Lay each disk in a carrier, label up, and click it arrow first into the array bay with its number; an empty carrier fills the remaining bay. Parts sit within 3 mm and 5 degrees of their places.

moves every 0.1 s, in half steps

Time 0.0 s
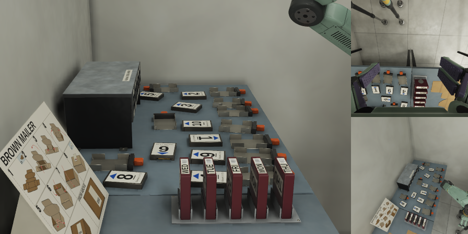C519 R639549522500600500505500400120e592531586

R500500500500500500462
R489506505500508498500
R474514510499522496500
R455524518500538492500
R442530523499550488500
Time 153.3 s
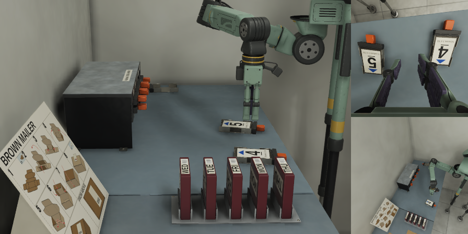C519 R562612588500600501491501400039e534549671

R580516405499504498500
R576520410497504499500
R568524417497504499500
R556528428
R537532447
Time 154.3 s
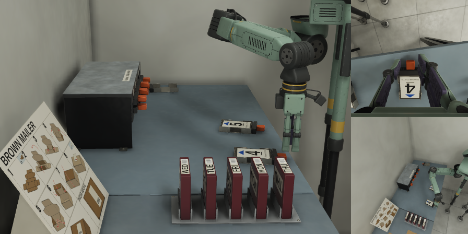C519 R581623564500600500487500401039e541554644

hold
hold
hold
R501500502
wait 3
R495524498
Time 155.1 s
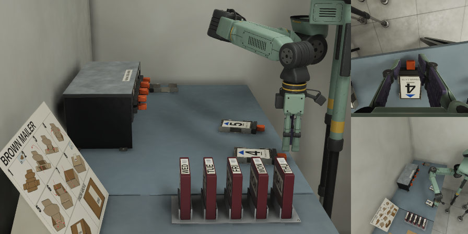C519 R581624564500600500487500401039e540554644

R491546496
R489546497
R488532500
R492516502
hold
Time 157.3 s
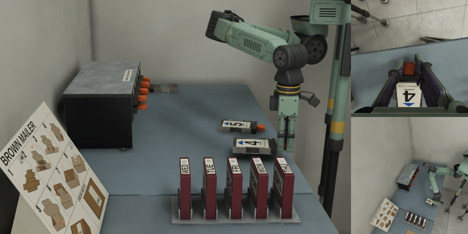C519 R577623566501600500487500401023e539554648

R456448582501496502500
R447460598501496502500
R442464605501496502500
R440470606503494501500
R440474606503494501500
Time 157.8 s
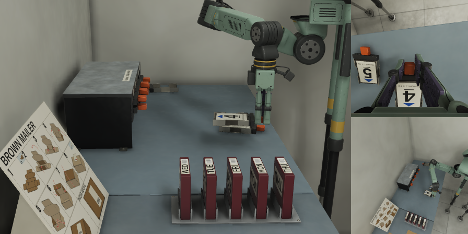C519 R564612592500600499491499400023e533549677

R439476609501496502500
R440476606501496502500
R439478605503494501500
R436480607503494501500
R434482608
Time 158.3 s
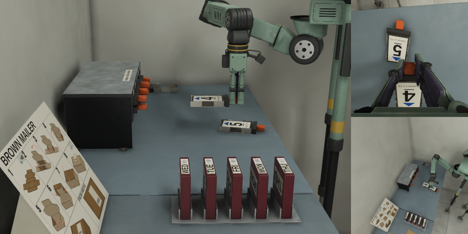C519 R547607620500600499496499400023e537551710

R433482606501496502500
R432482604501494502500
R429482603
R427484603502496503500
R424486597502496503500e544510563
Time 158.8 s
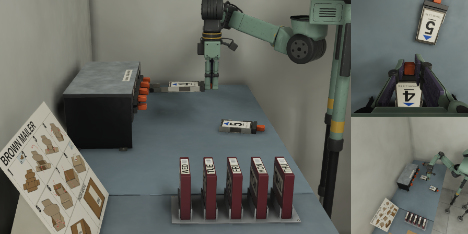C519 R529602648500600499500499400023e549557735

R423488584501496502500e543482545
R429490562e530476525
R437492539502498503500e511488508
R447498516e492498490
R460500502e488500486
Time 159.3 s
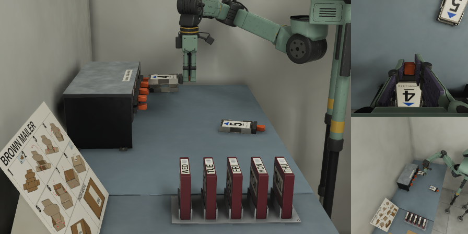C519 R511600663500600500503500400023e554555741

R476498497e492498490
R492498498e498498497
R497498499e500500500
Re500500500
hold
hold
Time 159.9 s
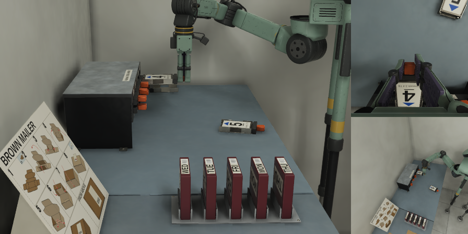C519 R508600663500600500503500400023e553555740

R490494499
R478492498
R474494498
R472498499
R456502499
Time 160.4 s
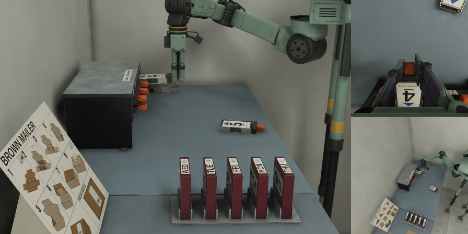C519 R500600662500600500503500400023e550555736

R437506498500500504500
R427506500
R422504500
R419500499
R415500499
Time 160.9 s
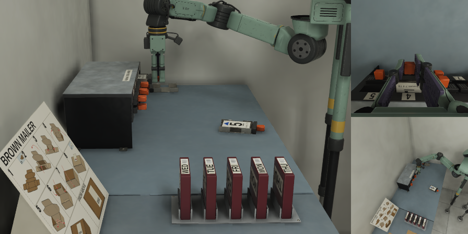C519 R484600662501600500504500400023e544556728

R425500501
R443500500
R466500501
R482498501
R494498501
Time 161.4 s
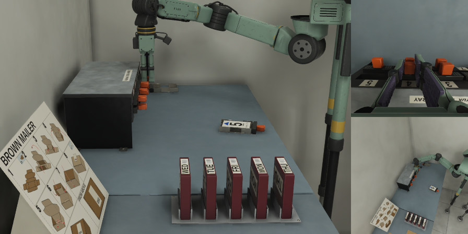C519 R476600662501600500504500400023e540557722

R503498501
R505498502
hold
hold
R504498500499502498516
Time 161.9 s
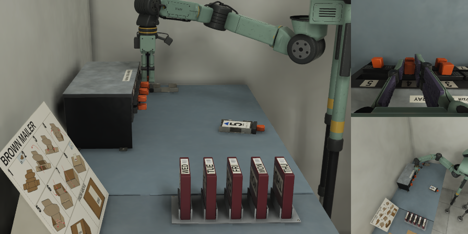C519 R476600662499600500504500400023e541556724

hold
R503498501500502500500
R500500500
hold
hold
R504500500
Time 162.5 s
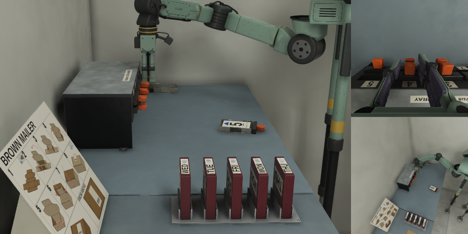C519 R477600662499600500503500400039e541556724

R522500499
R546500500
R569500496
R585502489500502500500
R603506475499504498500
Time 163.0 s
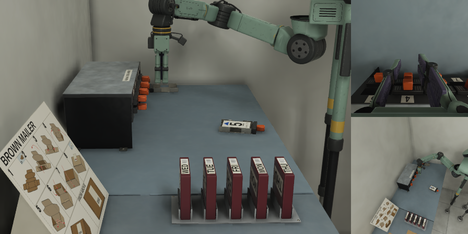C519 R491600661498600500502500400039e546555731

R617510463501506497500
R619512455501508497500
R621514451499508498500
R622514448499508498500
R618516448498510497500
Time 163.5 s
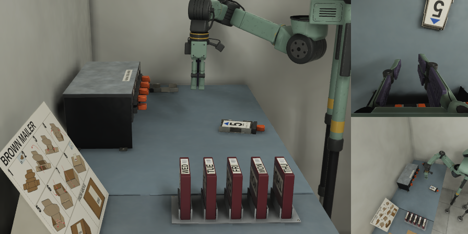C519 R523604649498600500495500400039e550553735

R617518447500510496500
R616520445501508497500e485474465
R617522442499508498500
R615524443499510498500e471484443
R613530444498510497500e456512428
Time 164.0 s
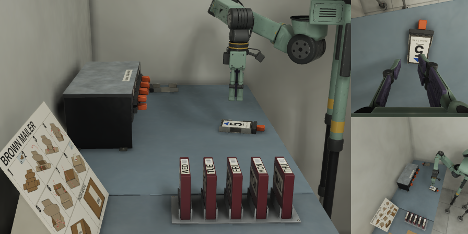C519 R554609634499600500487500401039e545547724

R610534446498508497500e455514415
R590538452499508498500e465500416
R568542462499506498500
R540544478499504498500
R515542490499502498500
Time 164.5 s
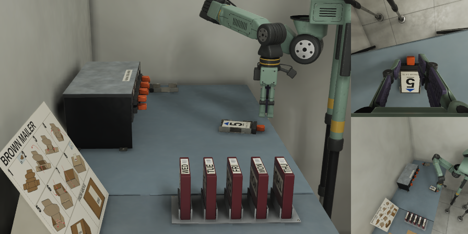C519 R575620624499600501480500402039e536548704

R504526495
hold
R499500498
hold
hold
R500500500
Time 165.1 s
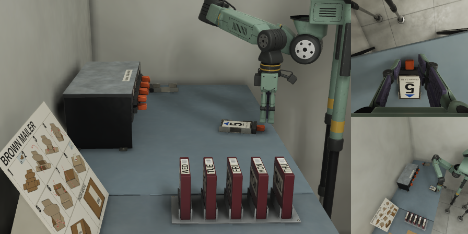C519 R576624623500600500480500402039e536549703

R498512501
R493534499
R490544499
R489538501
R492524502
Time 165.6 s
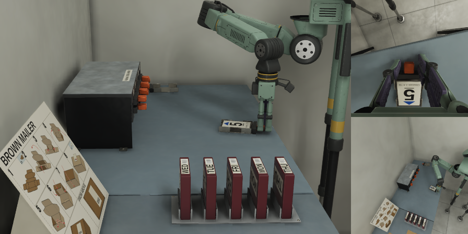C519 R574631623500600500480500402039e534553703

hold
hold
hold
R500500500500500500473
hold
hold
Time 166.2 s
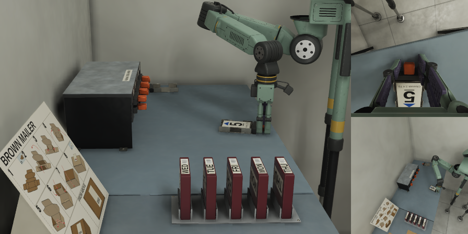C519 R573633623500600500480500402036e534553703

hold
hold
hold
hold
hold
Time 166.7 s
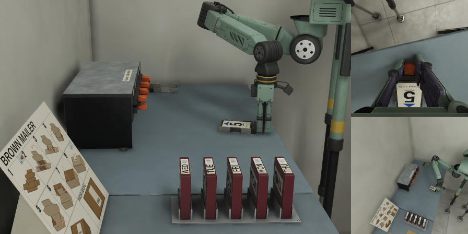C519 R573633623500600500480500402023e534553703

hold
hold
R500488500
R500470500
R495452507
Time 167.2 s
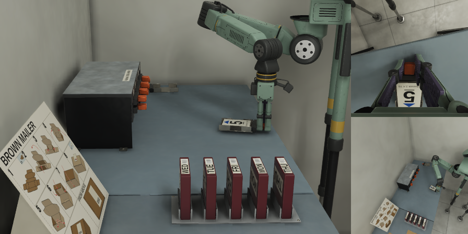C519 R573630623501600500480500402023e535553704

R485440518501498502500
R469436538501496502500
R450442562501492502500
R434450580501492502500
R428458585501492502500
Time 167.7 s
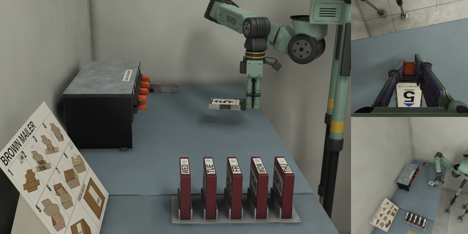C519 R563614636500600499485499401023e543551725

R427464586501490502500
R425468587502490503500
R422472587504490503500
R421474585504490503500
R419476584502492503500e553508551
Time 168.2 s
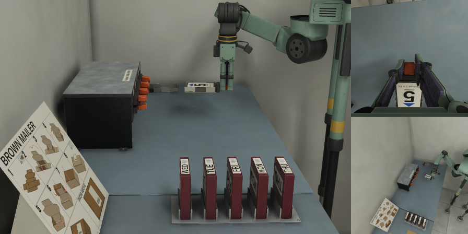C519 R543606659500600500494500400023e559559747

R418478582502492503500e556484542
R413478583502492503500e544486530
R412480576502492503500e530494520
R417486560502492503500e520476507
R423490543e507470496
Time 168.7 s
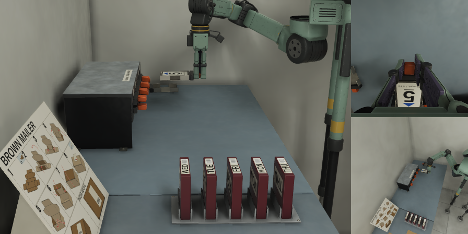C519 R520601680500600500502500400023e569556755

R434492525502498503500e491484489
R445496508e481496486
R461500499
R477500496
R489498497
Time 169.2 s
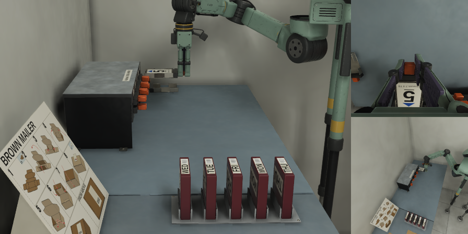C519 R508600683499600500502500400023e565554751

hold
R500498500499500503500
R502500499
hold
R495498498
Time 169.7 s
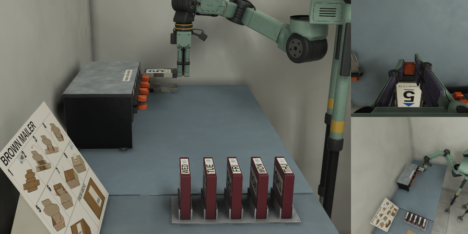C519 R507600683499600500502500400023e565554751

R484496500
R477496499
R477498499
R465500499
R445500501500500504500
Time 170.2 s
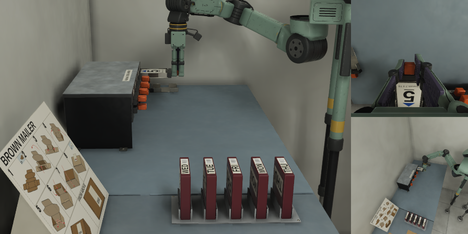C519 R501600683499600500503500400023e562554749

R431502499
R424502499
R421500498
R419500499
R422500500500500504500
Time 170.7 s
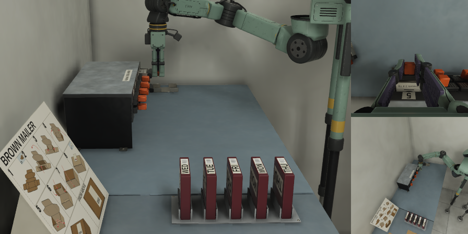C519 R482600682499600500503500400023e551556738

R438500500
R459498500
hold
R488500500
R500498500
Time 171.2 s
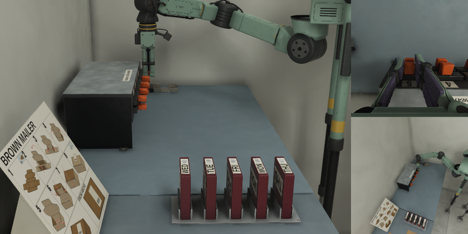C519 R476600682500600500504500400023e548556734

R504498500
R504498500
hold
hold
R504500500500502500516
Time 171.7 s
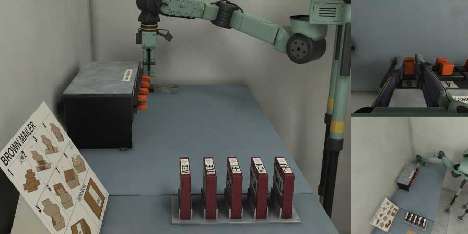C519 R476600682498600500504500400023e549556735

hold
hold
R500500500
hold
hold
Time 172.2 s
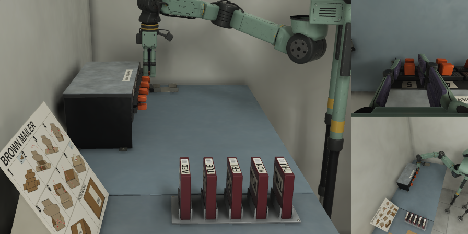C519 R477600682498600500503500400039e549555736

R512500500
R532500500
R549500505500506500500
R552500512499516498500
R540502523499528498500
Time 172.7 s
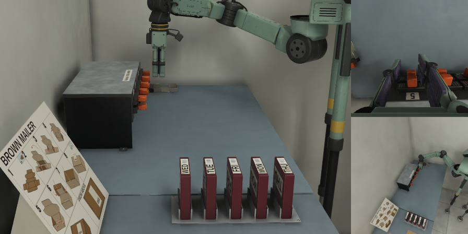C519 R487600684498600500495500400039e554555742

R519504535499542498500
R502508545499558498500
R491510551499570498500
R484510562499582498500
R478510572499594498500
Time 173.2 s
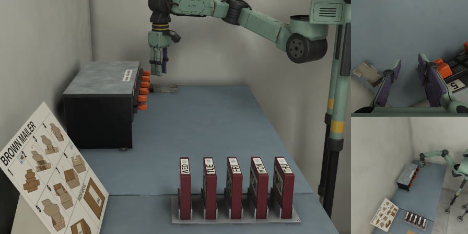C519 R485603698499600500437500423039e560554747

R473514579500606500500
R469516581500608500500
R467516580500608500500
R463518582500610500500
R462520580500612500500
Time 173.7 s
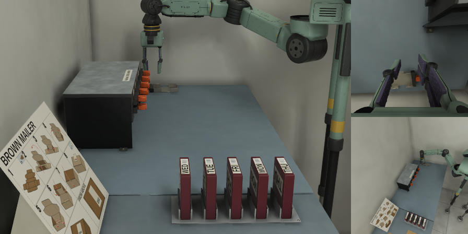C519 R477607720501600500401501514039e562553748

R462522580500610500500
R463524578501606502500
R466524574501600502500
R468524566501592502500
R472526557501578502500
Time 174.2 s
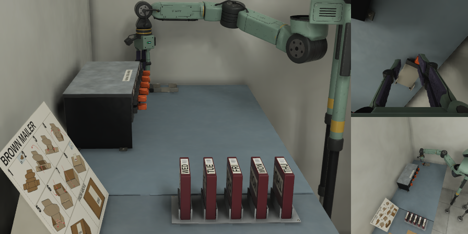C519 R467613740500600499452501588039e558556746

R478528547501566502500
R482530542500556500500
R490534531500540500500
R499540519503526501500
R503534510503514501500
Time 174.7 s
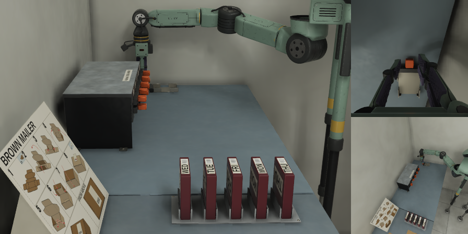C519 R465623749500600500491500600039e555562744

R502516503
hold
hold
hold
R502520499
R504540495
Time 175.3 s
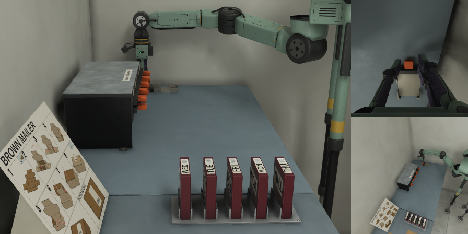C519 R465625749500600500491500600039e555563745

R507544496
R509532500
R508516502
hold
hold
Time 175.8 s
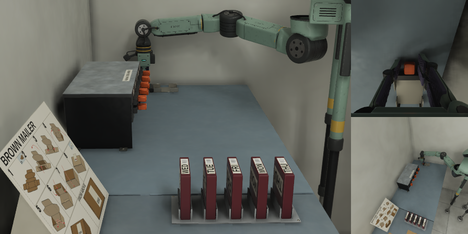C519 R466632749500600500491500600039e557566747

hold
R499500498500500500473
hold
R500500500
hold
hold
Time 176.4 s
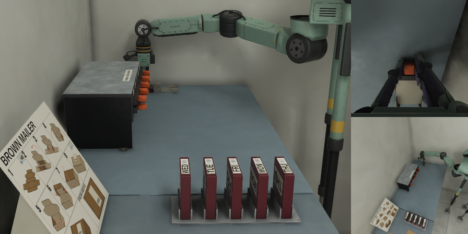C519 R466632748500600500491500600024e557566747

hold
hold
hold
hold
hold
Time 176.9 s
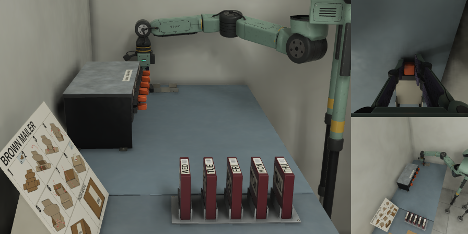C519 R466632748500600500491500600023e557566747

R500488500
R500468500
R509452491500492500500
R522446474500480500500
R538454454500468500500
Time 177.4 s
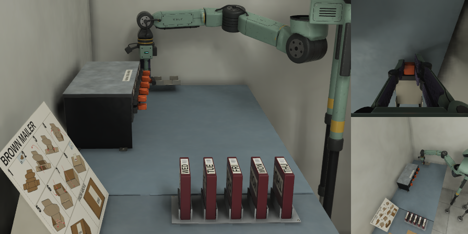C519 R470622745499600501481499598023e559561748

R552464437499456498500
R561472420499444498500
R567476406499434498500
R567480399499428498500
R565480395499426498500
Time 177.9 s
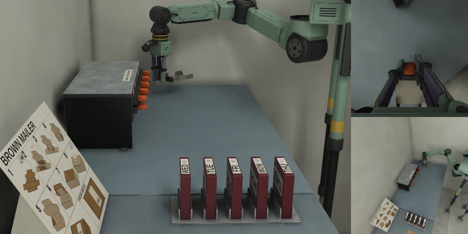C519 R486616721499600501431499572023e570554755

R565482391499424498500
R564484389499422498500
R561486388500420496500
R558488386500420496500
R553488381499418498500
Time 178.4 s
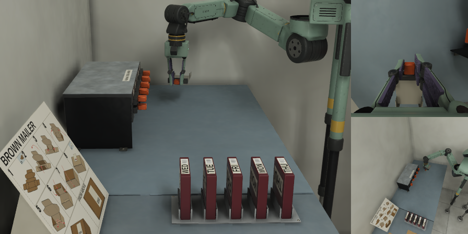C519 R503612691500600501400500508023e569551753

R550488383500418500500
R546488381499418498500
R542490378499416498500
R538490378499416498500
R533490379500416500500
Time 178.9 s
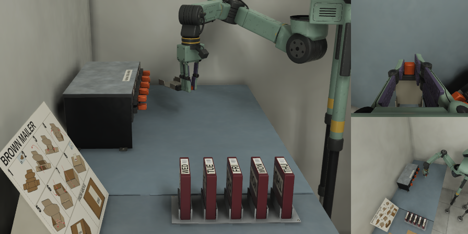C519 R514609659500600501424500435023e555552741

R527492380500418500500
R521492381500416500500
R511494391497424499500
R500494406498436501500
R489496422498446501500
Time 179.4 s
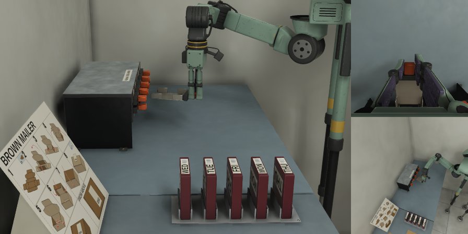C519 R518607630499600501483501401023e540554719

R478496436500454500500
R468498454500468500500
R458498478498486501500
R461500496
R478500501
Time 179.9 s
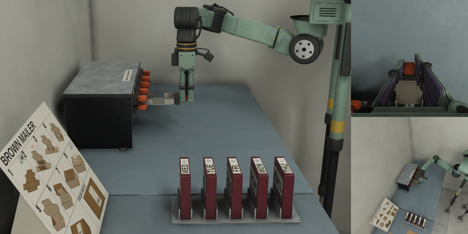C519 R509607622500600500502500400023e535556708

R490498499501500502500
hold
hold
hold
hold
R491502500
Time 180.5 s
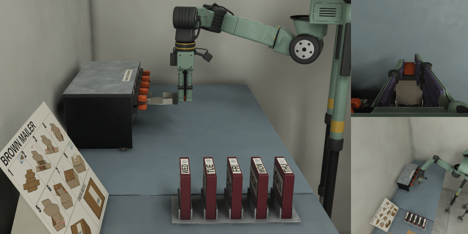C519 R508606622499600500502500400023e535556707

R481504499
R477502499
R472500499
R456502499
R438506500
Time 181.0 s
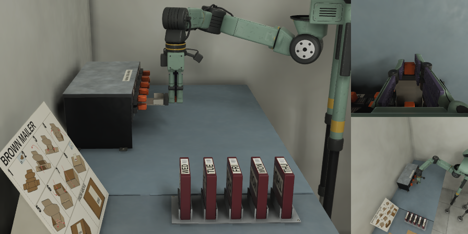C519 R499607622500600500502500400023e534557705

R429506500
R432504501
R441502501
R449502503
R463502504
